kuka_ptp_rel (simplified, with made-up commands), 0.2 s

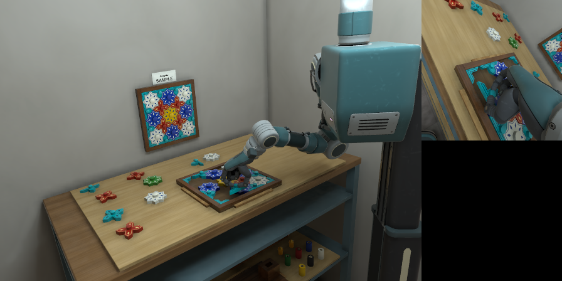R joints -12 29 -21 137 -5 -88 47, 365 -161 56, -1 0 -100, 97 -25 -1, 4, tips 18 33 106, 18 60 108, 7 44 65, -10 42 58, -21 41 52. Torso joints 828. Base. Camera 292 830 580, 14 -93 -33, -99 -12 -8

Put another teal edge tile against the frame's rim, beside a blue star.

PTP_REL {A1 -0.12, A2 0.06, A3 0.06, A4 -0.04, A5 0.01, A6 0.15, A7 0.02}
GRIP(0.0)
